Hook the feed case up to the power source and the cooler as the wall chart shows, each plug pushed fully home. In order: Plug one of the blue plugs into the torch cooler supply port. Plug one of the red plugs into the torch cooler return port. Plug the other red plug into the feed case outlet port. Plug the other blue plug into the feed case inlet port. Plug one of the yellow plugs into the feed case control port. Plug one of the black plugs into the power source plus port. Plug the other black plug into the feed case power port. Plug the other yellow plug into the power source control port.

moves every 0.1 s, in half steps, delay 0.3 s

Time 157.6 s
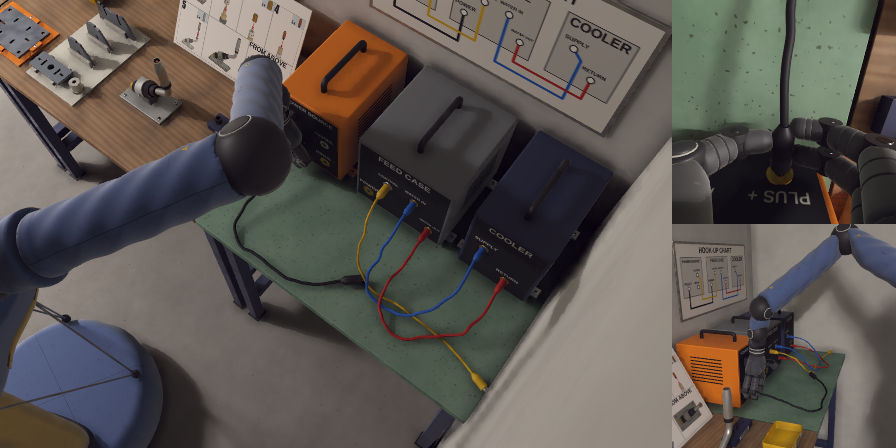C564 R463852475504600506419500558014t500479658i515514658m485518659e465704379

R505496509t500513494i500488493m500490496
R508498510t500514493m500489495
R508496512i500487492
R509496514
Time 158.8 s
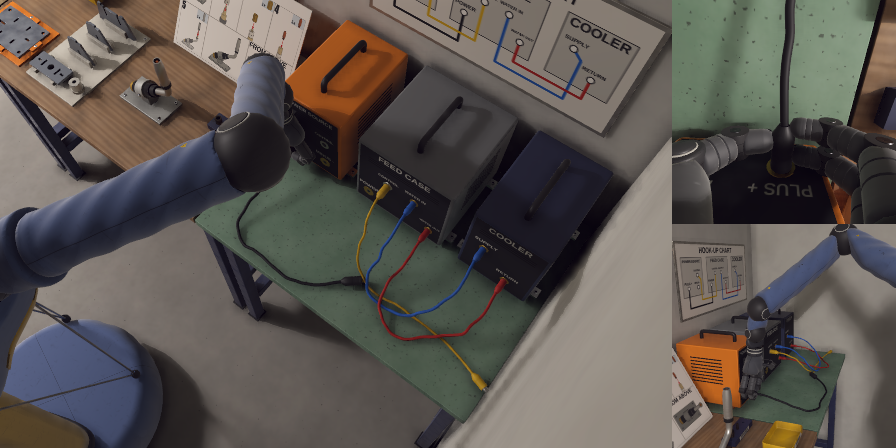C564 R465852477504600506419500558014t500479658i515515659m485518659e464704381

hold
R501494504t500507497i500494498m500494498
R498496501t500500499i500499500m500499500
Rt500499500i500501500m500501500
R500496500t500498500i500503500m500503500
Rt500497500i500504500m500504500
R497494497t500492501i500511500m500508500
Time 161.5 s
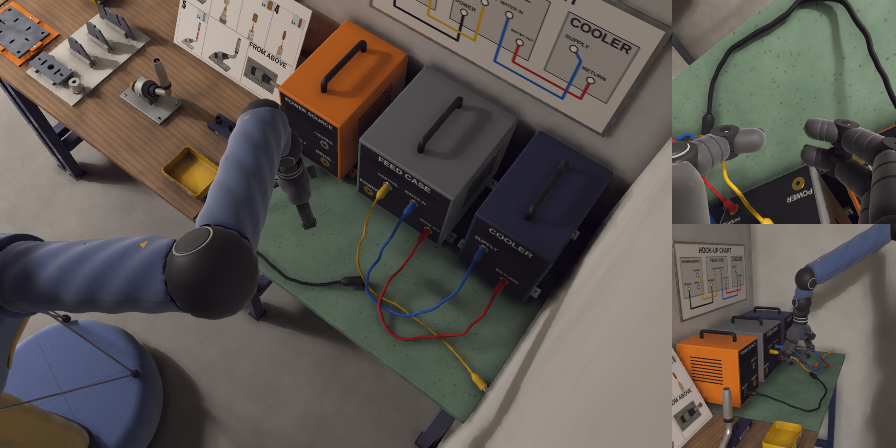C564 R480828421511599503472501596036t500470658i515529659m485528660e457690324

R549532427499534496500
R529556454499520496500
R512562479497510499500
R502552493
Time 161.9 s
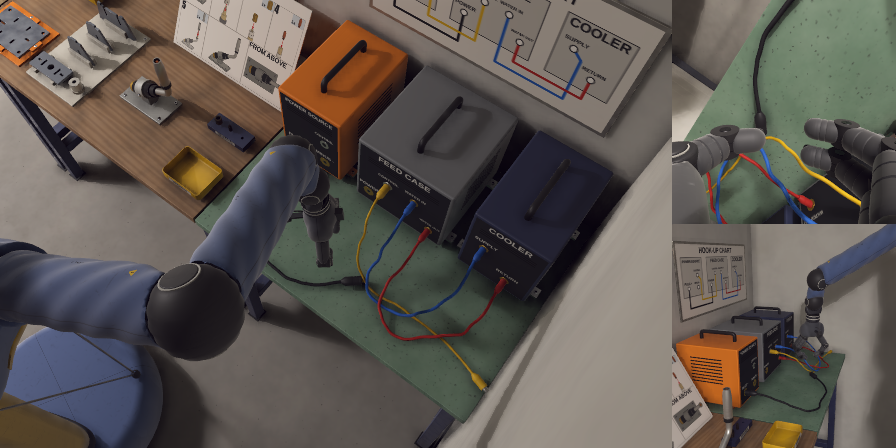C564 R495831400513599500505499600036t500470658i515529659m485528660e453689312

R496530499499500498500
R495508497
R495498497
hold
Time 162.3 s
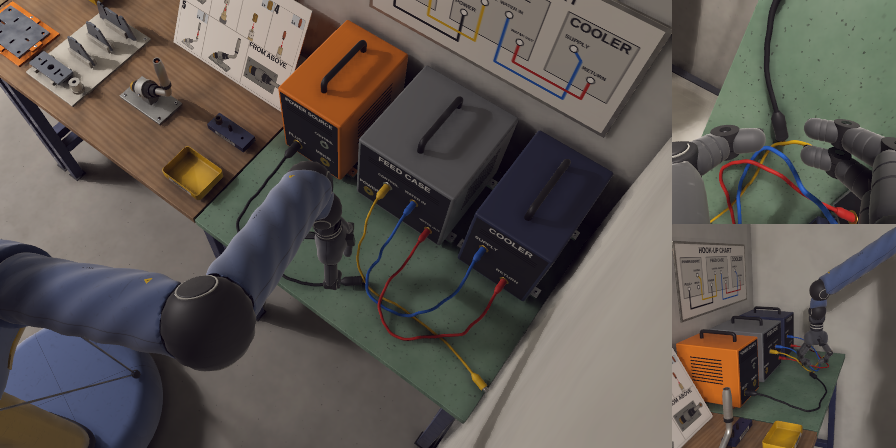C564 R499843394513599498515500599036t500470659i515529659m485528660e457696312

hold
hold
hold
R498496501
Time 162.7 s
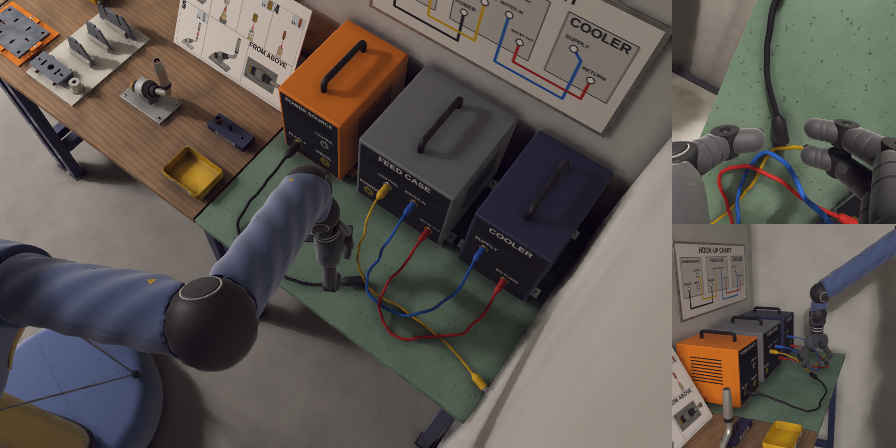C564 R499845394514599498515500599036t500470659i515529659m485528660e457697312

hold
hold
hold
R492520494500490500500t500501500m500499500
R484544489500480500500t500504499i500498500m500497499
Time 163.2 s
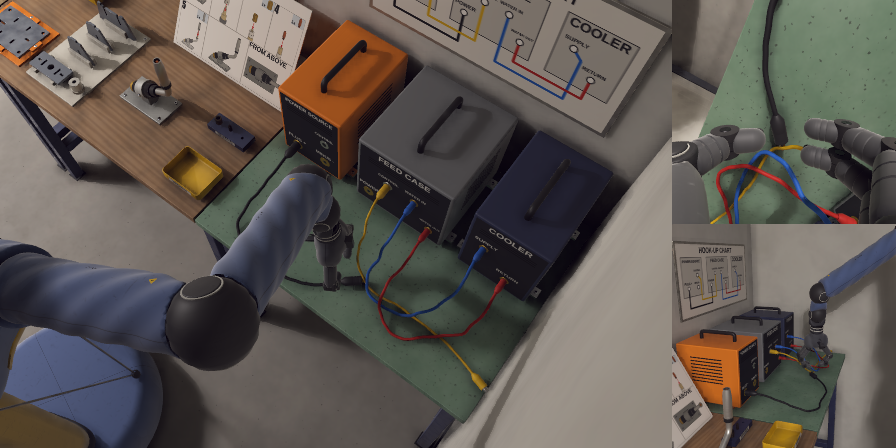C564 R499845394514599498515500599036t500470659i515529659m485528660e458697312

R480558485500476500500t500501500i500499500m500499500
R484560484502476499500t500503499i500497500m500498500
R503542489502482499500t500499501i500499501m500500501
R526520496500490500500e512518511
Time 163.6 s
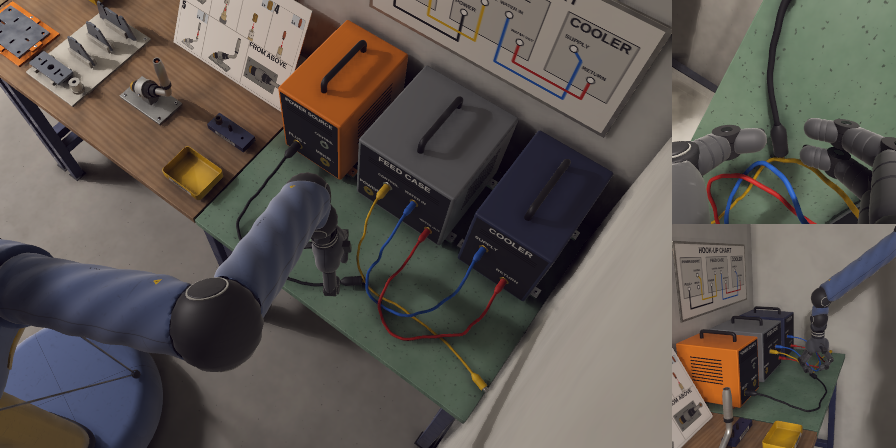C564 R497852393513599499505501600033t500472658i515528659m485527659e459699312

R538508500500496500500
R537506503t500499500
R523510501
R508514499
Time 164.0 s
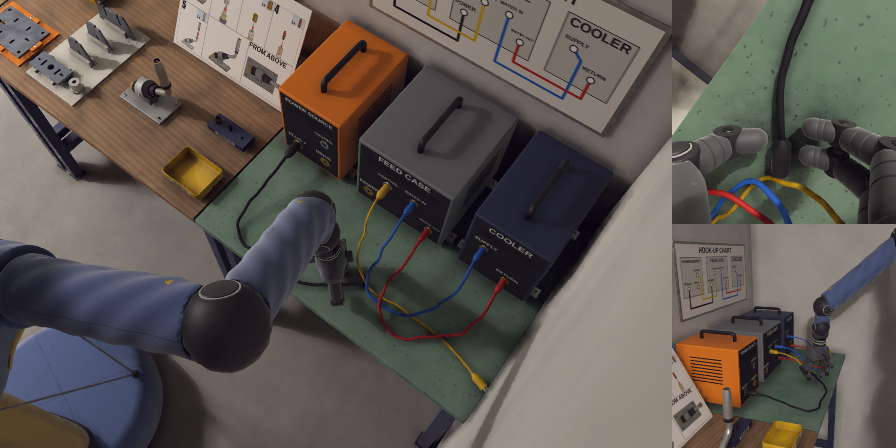C564 R500860391513599500494500600032t500472659i515527660m485527660e461703313

R499508498
Ri500501501
hold
hold
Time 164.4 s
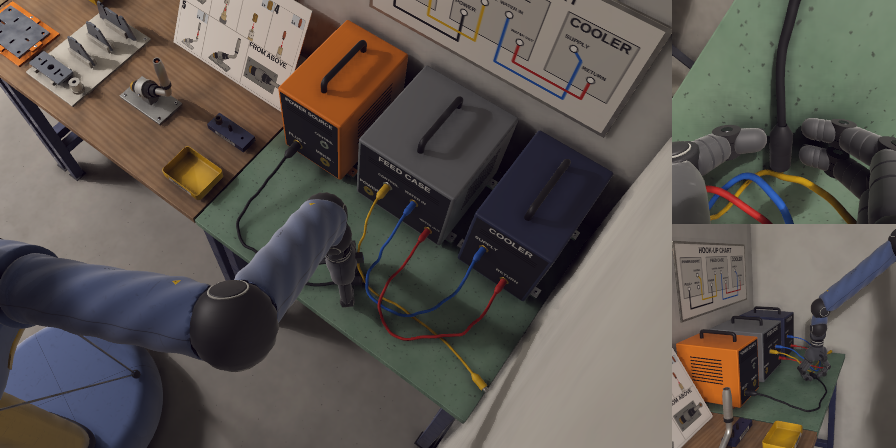C564 R505863392513599501494500600032t500471659i515526659m485527660e463706314

Rt500505500i500496501m500495500
hold
Rt500505500m500495500
Rt500503500i500497502m500495500
Rt500503500i500497502m500495500
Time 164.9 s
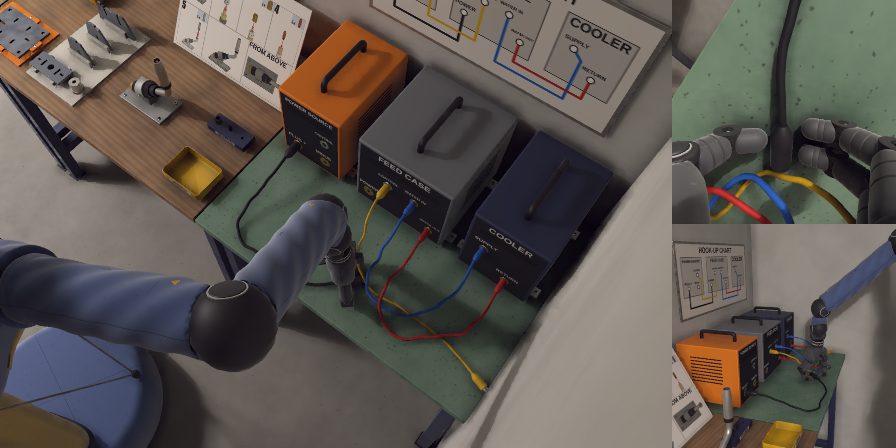C564 R505863392513599501494500600029t500473659i515525659m485525660e463706314

Rt500503500i500497502m500495500
Rt500498499i500496501m500500499
Ri500496501
Rt500498500i500496501
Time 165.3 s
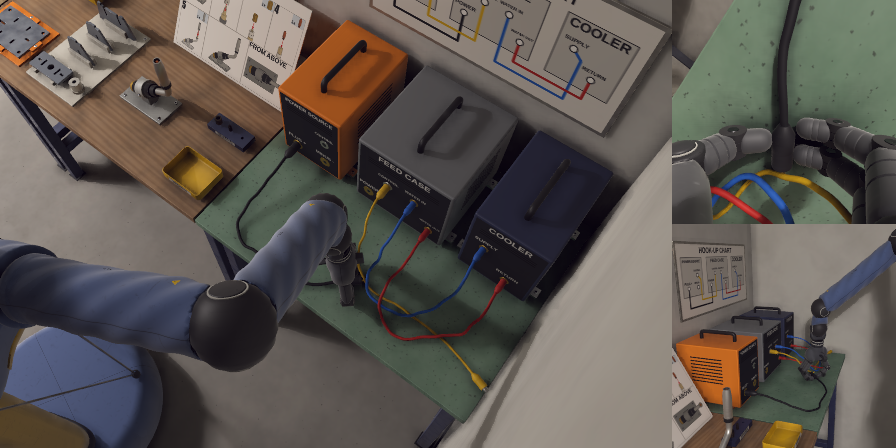C564 R505863392513599501494500600020t500477659i515520659m485520661e463706314

Ri500496501
Ri500500501
Rt500506498i500499500m500497499
Rt500512495i500495498m500493497
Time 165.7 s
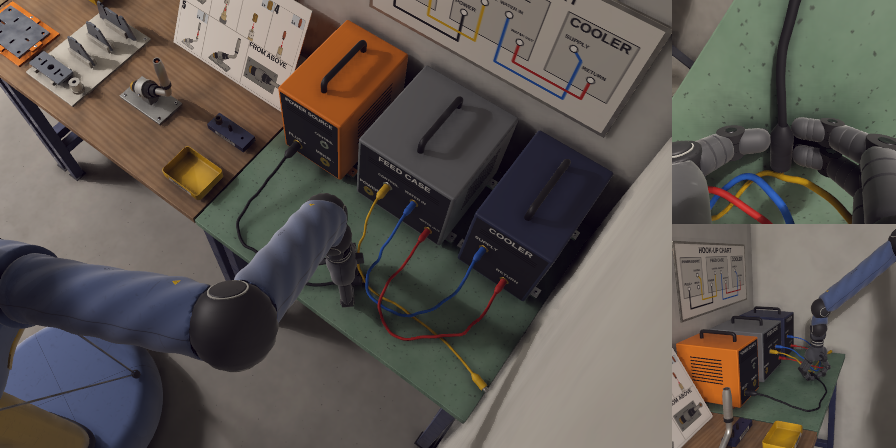C564 R505863392513599501494500600020t500475659i515516659m485520660e463706314

Rt500515493i500492496m500490495
Rt500512494i500491496
Rt500512495i500490496m500489496
hold
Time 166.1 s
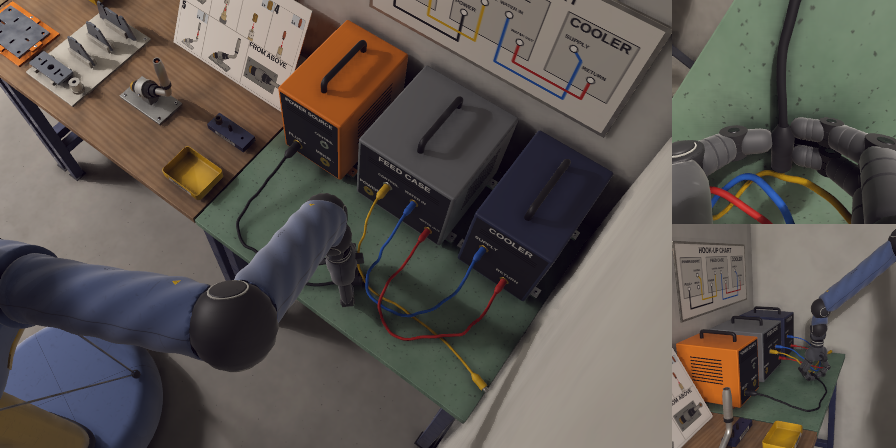C564 R505863392513599501494500600016t500479658i515515659m485519659e463706314

hold
Rt500511494
hold
hold
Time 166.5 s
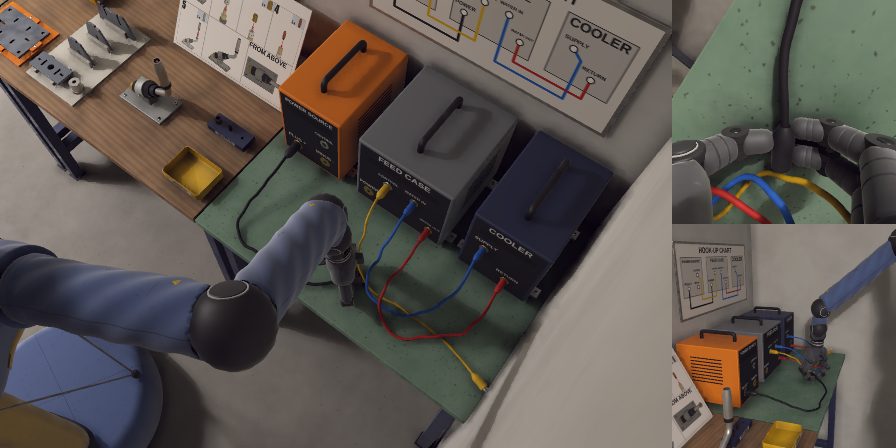C564 R505863392513599501494500600015t500480658i515515659m485518660e463706314

hold
R482494497
R459486497499498498500
R447476505495492497500t500510495i500491496m500491495
R449468517490480495500t500507497i500493497m500493496
R458468527483468493500t500508496m500492496
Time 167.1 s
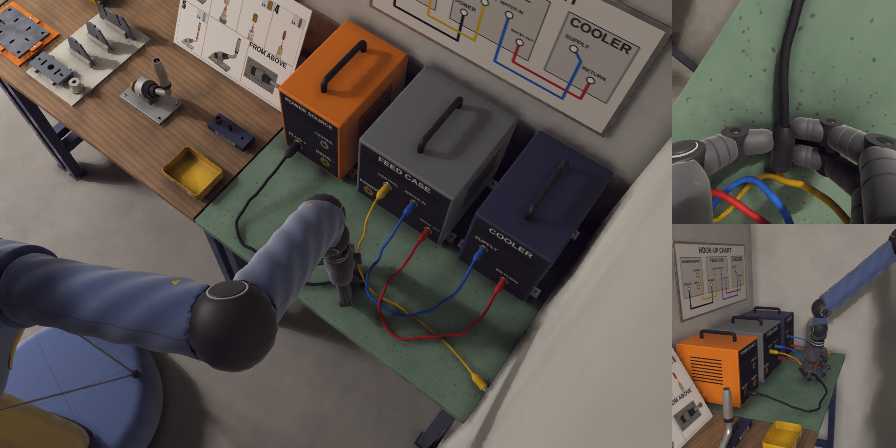C564 R503863391513599501494500600015t500479658i515515659m485518660e462706314

R471472533478460490500t500510495i500491496m500491495e518510555
R479476539475458489500t500511494i500490495m500490495e523516564
R479476539473456490500t500512494e523518568
R480478536476460491500e523532558
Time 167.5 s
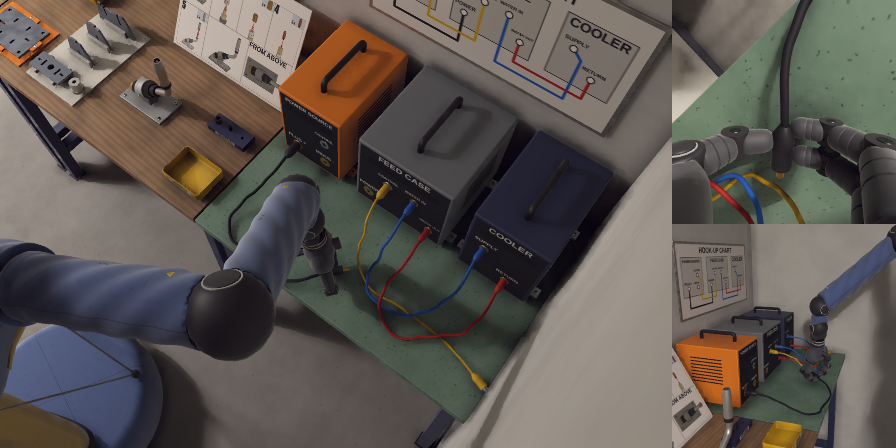C564 R493857396518598495476510596015t500479658i515515659m485518660e462703317

R487482530480468490500e523540545
R494484525482474489500
R497486522482478489500
R499490523484482489500
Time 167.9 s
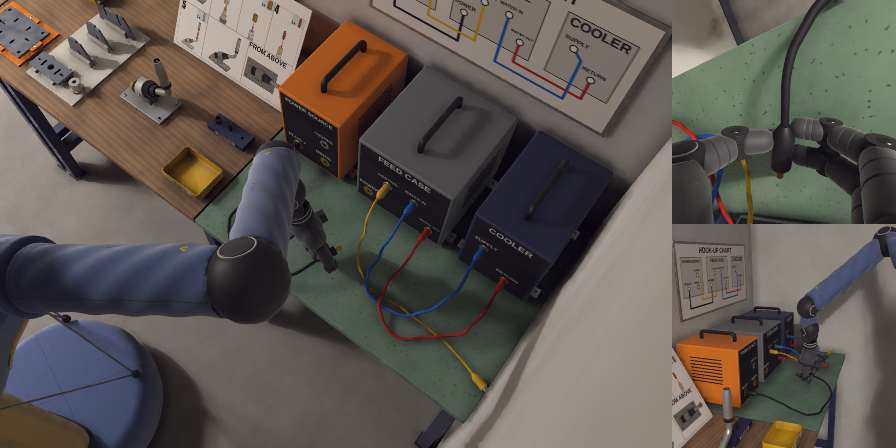C564 R490853404529594484449529581015t500479658i515515659m485518660e466706330

R501492523485484488500
R501492521485486486500
R503492520485486486500
R505494522483486487500
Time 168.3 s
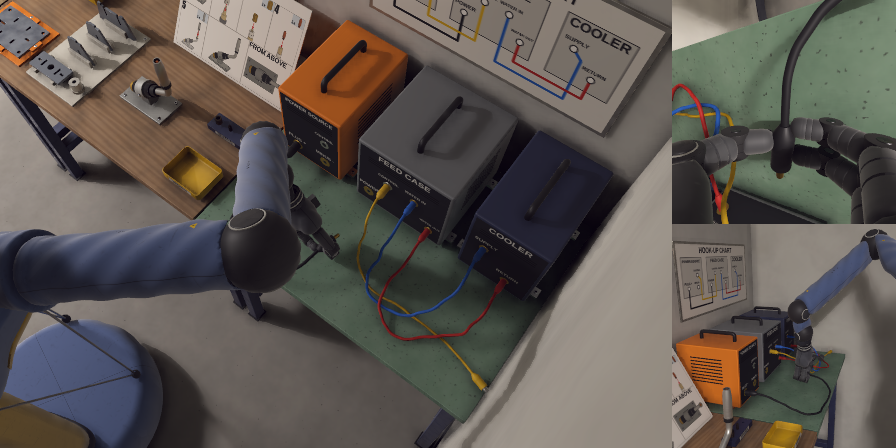C564 R490851409539589478440543567015t500479658i515515659m485518660e469709342

R508494525482484485500
R512494530482484485500
R515496533482484485500
R523500537485486486500e470490611
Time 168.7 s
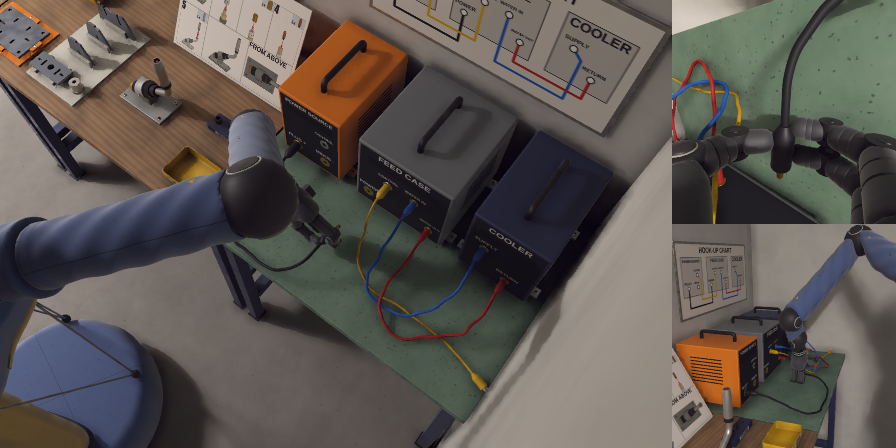C564 R492850414551581472439558554015t500479658i515515659m485518660e468705362

R528502541491490491500e462484607
R532502540496496495500e466486583
R535502535499498498500e482500548
R532502527e497512522
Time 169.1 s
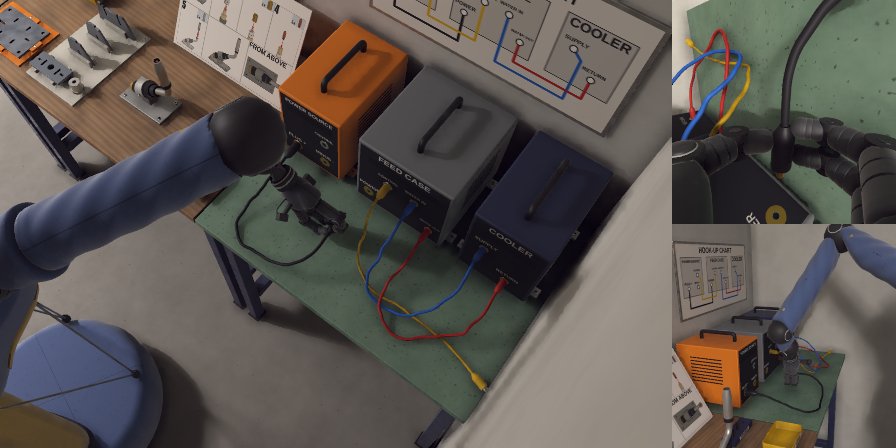C564 R497850422562571468440570539015t500479658i515515659m485518660e462702387

R526502521
R515500512t500510496
Rt500507497i500492496m500493496
R496494501t500508496i500491495m500492496
